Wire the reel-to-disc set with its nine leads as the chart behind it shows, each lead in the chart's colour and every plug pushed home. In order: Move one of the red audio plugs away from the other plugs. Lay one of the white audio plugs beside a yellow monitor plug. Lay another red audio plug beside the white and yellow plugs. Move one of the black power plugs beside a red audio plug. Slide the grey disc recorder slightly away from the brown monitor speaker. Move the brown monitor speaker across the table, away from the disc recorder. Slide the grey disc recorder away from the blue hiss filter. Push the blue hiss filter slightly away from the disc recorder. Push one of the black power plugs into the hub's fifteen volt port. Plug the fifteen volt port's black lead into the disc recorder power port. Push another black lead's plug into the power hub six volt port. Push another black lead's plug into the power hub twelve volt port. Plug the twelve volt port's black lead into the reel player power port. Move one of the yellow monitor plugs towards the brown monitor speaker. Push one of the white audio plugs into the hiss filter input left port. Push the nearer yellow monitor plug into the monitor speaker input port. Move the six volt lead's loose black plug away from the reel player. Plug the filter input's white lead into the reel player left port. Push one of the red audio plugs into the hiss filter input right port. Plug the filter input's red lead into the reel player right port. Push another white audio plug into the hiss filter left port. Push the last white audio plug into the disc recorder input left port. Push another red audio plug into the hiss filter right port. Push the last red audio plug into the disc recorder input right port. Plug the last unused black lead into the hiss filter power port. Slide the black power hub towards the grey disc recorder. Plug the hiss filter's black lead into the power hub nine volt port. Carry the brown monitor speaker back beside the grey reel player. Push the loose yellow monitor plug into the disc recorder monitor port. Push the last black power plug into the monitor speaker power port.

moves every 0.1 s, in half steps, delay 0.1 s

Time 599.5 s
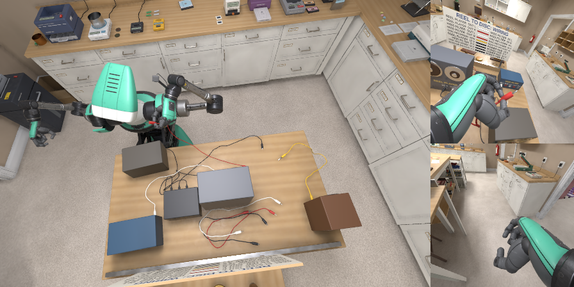C565 R250741366543587477452501412014t517527606i518567608m506543574r490540566l479539560e246770445 L421685359424556466458498591000t520465606i520443608m507455563r490457556l478458551e488732418

hold
hold
hold
hold
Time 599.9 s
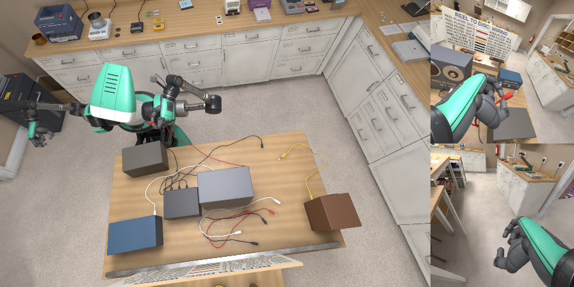C565 R249741366543588477452501412014t517527606i518567608m506543574r490540566l479539560e245770444 L421686358424556466458498591000t520465606i520443608m507455563r490457556l478458551e486732418

hold
hold
hold
hold
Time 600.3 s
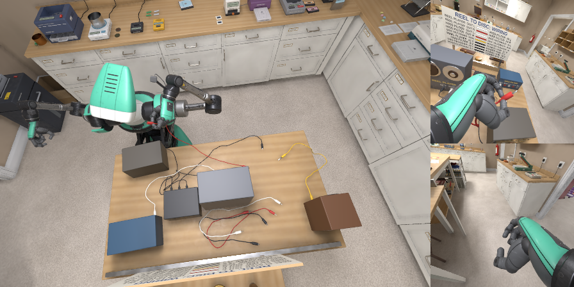C565 R249741366543588477452501412014t517527606i518567608m506543574r490540566l479539560e245770444 L421686358424556466458498591000t520465606i520443608m507455563r490457556l478458551e486732418

L503510488501496497500
L509522472504488494500
L518538451506480489500
L521550434508474483500
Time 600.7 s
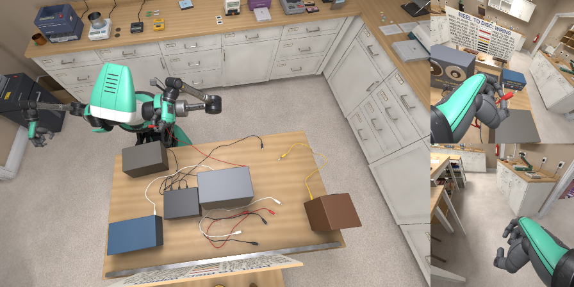C565 R249741366543588477452500412014t517527606i518567608m506543574r490540566l479539560e245770444 L422689354428558463453498588000t520465606i520443608m507455563r490457556l478458551e486732418

L524558424510470483500
L525560423512470482500t502485492i501513492
L525560422512470484500t502483490i502516490
L525560422513468485500t503481488i503518488
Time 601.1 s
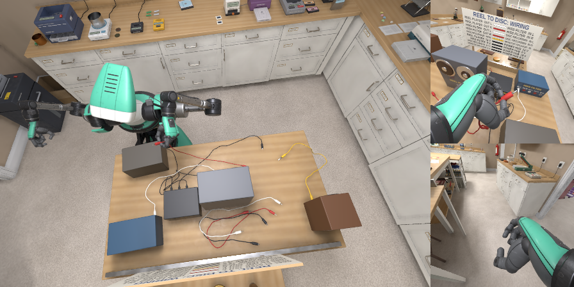C565 R249741366543588477452500412014t517527606i518567608m506543574r490540566l479539560e245770444 L428702338444570455436498576000t519465606i519443608m507455563r490457556l478458551e486732413

L516560423513466485500t503478486i504519487
L505562426513466485500t503476484i505521485e483482446
L484566433512468488500t503475483i505522484e476482434
L465566439511466491500i505522483e466478423
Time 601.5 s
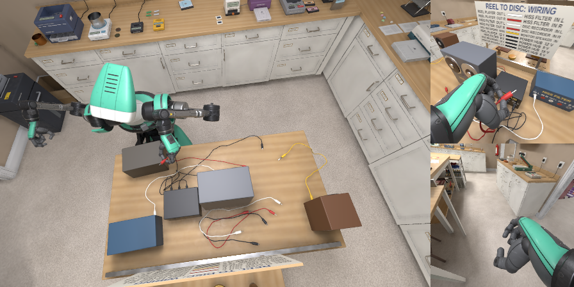C565 R249741366543588477452500412014t517527606i518567608m506543574r490540566l479539560e245770444 L431715322463579452419498559000t519464606i518443608m507455563r490457556l478458551e483730403

L452568440512466493500e459478416
L446568441514466492500e450464421
L446570441515468494500e443456429
L446568443513468494500e432448434
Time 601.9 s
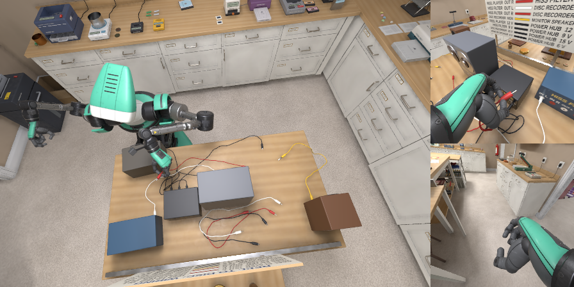C565 R249741366543588477452500412014t517527606i518567608m506543574r490540566l479539560e245770444 L422730310479586453408498538000t519464606i519443609m507455563r490457556l478458551e475725387

L447570444514466496500e423446438
L445570445515468495500e413446442
L445570445516472497500e409456446
L447564449513476499500e407464453
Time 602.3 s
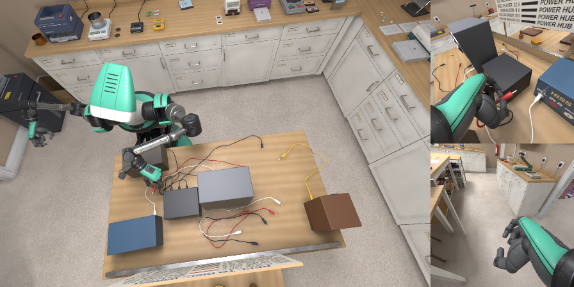C565 R249741366543588477452500412014t517527606i518567608m506543574r490540566l479539560e245769444 L411745298492591460401499515000t519464606i519443609m507455563r490457556l478458551e459714373

L449562454511484500500e417486456
L447558460511494500500
L447558464511500500500
L448558466509504500500
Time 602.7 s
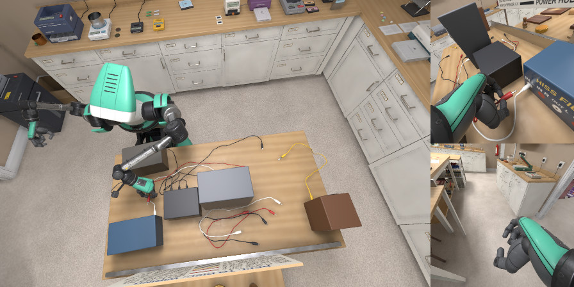C565 R249741366543588477452500412014t517527606i518567608m506543574r490540566l479539560e245769444 L400758288497594467400498505000t519464606i519443609m507455563r490457556l478458551e442710363

L450556470506504499500
L454552474506504499500
L460546483
L466540491e466514487
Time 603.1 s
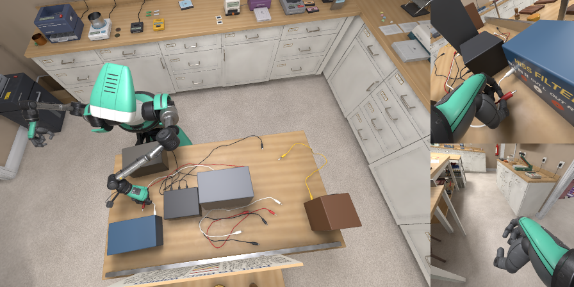C565 R249741366543588477452501412014t517527606i518567608m506543574r490540566l479539560e245769444 L390770282497596473400499508000t519464606i519443609m507455563r490457556l478458551e430717356

L472534495e474512492
L478530494496500502500
L484524489494500501500
L490516487492500501500
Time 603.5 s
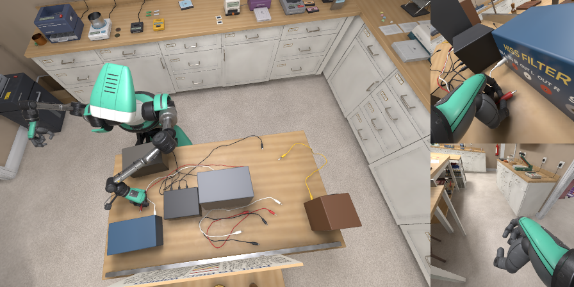C565 R249741366543588477452501412014t517527606i518567608m506543574r490540566l479539560e245770444 L384778280496595470400499508000t519464606i519443609m507455563r490457556l478458551e423722353

L495510489492500501500
L499506492492500501500
L500506496e503510497
Lt502475482i505524481
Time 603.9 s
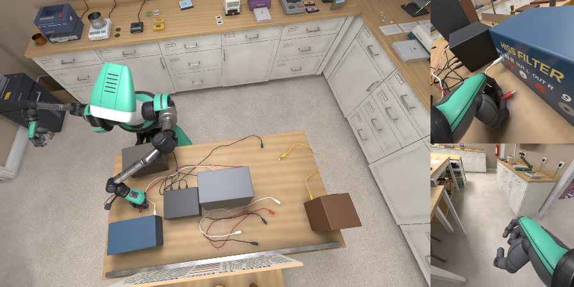C565 R249741366543588477452500412014t517527606i518567608m506543574r490540566l479539560e245769444 L384779278496594466400498508000t519464606i519443608m507455563r490457556l478458551e423722352

hold
hold
L500500500
hold
